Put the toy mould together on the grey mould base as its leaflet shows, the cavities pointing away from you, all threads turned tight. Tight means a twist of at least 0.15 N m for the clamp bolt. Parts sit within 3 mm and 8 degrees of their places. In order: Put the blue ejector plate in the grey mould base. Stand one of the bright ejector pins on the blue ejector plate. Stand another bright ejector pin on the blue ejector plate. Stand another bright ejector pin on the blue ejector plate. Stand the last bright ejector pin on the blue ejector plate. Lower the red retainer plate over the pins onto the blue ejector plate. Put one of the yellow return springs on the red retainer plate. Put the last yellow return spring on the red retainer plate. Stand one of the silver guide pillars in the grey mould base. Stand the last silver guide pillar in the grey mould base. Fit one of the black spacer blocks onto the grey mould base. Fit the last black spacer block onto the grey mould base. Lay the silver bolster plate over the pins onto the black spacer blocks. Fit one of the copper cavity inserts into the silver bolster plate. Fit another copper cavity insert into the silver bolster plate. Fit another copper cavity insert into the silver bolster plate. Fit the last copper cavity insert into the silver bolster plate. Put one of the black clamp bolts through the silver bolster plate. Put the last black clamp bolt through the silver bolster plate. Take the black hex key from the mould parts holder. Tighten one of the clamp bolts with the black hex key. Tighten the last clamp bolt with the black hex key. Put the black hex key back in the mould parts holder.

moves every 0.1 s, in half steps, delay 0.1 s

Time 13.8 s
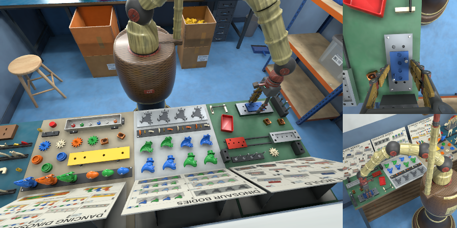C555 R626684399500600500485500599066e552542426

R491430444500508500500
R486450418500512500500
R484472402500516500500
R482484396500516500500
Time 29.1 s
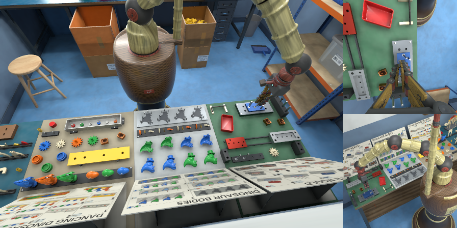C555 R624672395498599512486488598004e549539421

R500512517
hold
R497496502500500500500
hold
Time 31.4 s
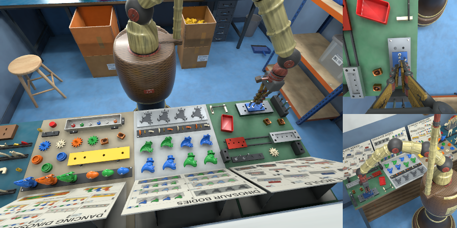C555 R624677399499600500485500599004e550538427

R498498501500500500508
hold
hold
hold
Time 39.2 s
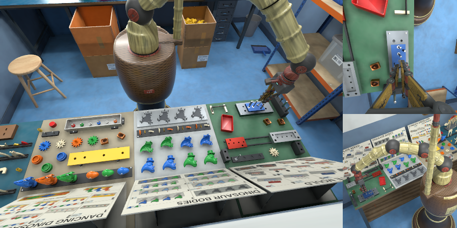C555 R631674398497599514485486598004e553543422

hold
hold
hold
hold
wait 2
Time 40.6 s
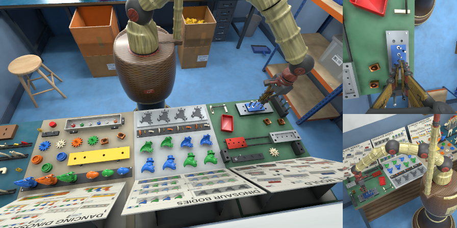C555 R631677398497599513485486598004e554545422

R497500502488500497500
R496500508480500497500
R497498512478500497500
R497500510484500499500
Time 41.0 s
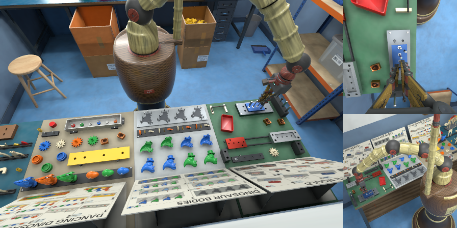C555 R631677399499600504485496599004e553542427

hold
hold
hold
R496498501500500500510
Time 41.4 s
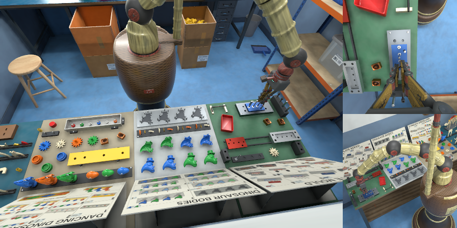C555 R631677400499600499485501599004e553542428

R496498501500500500508
hold
hold
hold
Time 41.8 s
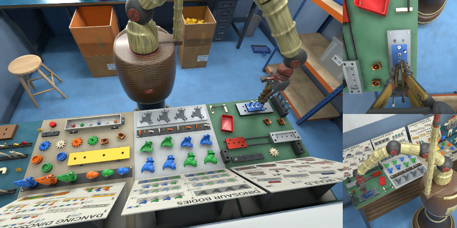C555 R630678400499600500485500599011e553542428

hold
R497484502
R497464502
R490450487499502498500
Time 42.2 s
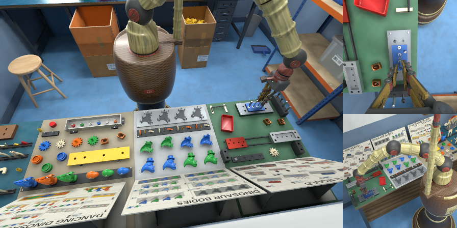C555 R630676400499600499485500599014e552540428

R477448462499506498500
R459462435500512500500
R451478417503516500500
R445494409501518502500
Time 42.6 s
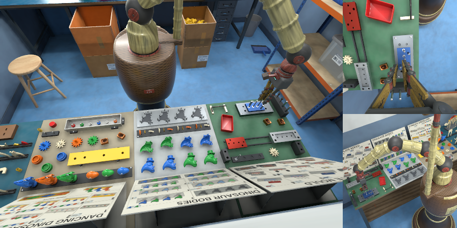C555 R624668388500600500492500600014e547534422

R444498407500518500500
R444498407499518498500
R442500409500518500500
R442502409498518501506
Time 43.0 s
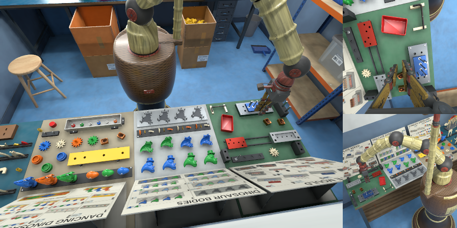C555 R614668370500600500504500600014e541534412

R444504407498518501500
R445504406499520498500
R444504407500520500500
R441506407498518501500
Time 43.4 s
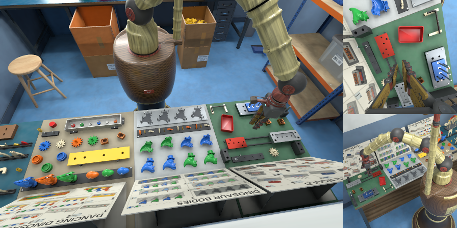C555 R603670351501600501518499598014e535537401

R444504407497518500500
R446504411499518498500
R448504414500516500500
R455502426498514501500
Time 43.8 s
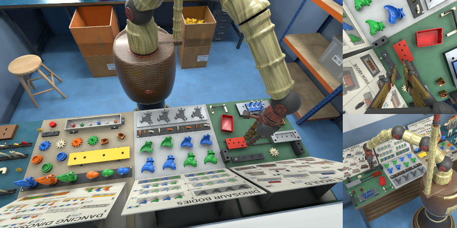C555 R591671331501600501530499595020e530541391

R466500448497510500500
R480498473497506500500
R490496490
hold
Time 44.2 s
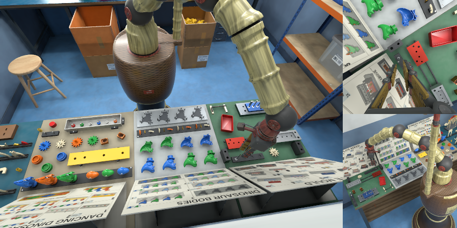C555 R585672321500600500536500593020e527543387

hold
hold
hold
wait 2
R497512502
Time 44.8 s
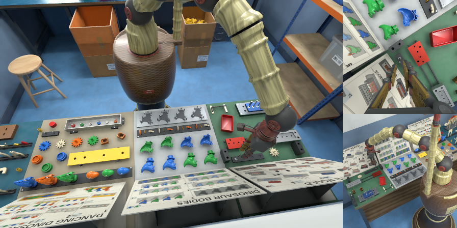C555 R585672321500600500536500593020e527543387

R497528502500502500500
R497536502
R497528500
R497524502
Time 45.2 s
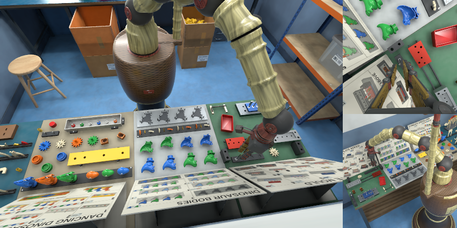C555 R585678321500600500537500593020e528548385

R497518502
R498510501
R498502501
hold
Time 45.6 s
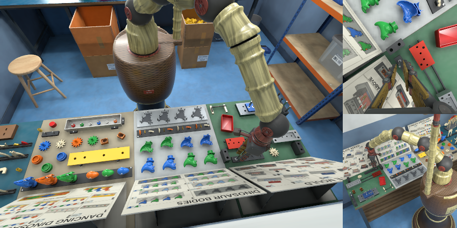C555 R585682321500600500537500593020e529550385

R497494502500500500480
hold
hold
hold
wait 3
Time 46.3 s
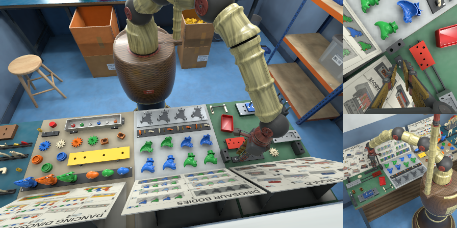C555 R585682321500600500537500593020e529550385

hold
hold
hold
hold
